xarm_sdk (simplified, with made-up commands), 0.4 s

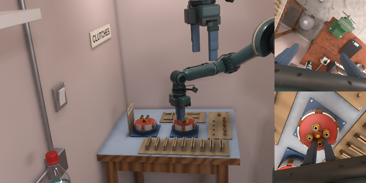R 409 -419 75, 0 0 -100, -38 93 0, 19. L 516 213 537, 0 0 -100, 0 100 0, 110. Base. Camera 823 1022 724, -14 -94 -31, -98 18 -9
right.set_servo_cartesian([408.9, -418.7, 75.2, -179.9, 0.1, -157.8])
right.set_gripper_position(150)
left.set_servo_cartesian([516.5, 212.7, 537.4, 180.0, 0.1, -180.0])
left.set_gripper_position(850)
base.move(0.0, 0.0, 0.0)

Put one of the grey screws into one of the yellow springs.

right.set_servo_cartesian([408.7, -419.8, 90.3, -179.9, 0.2, -157.8])
left.set_servo_cartesian([516.4, 212.6, 537.4, 180.0, 0.1, -180.0])
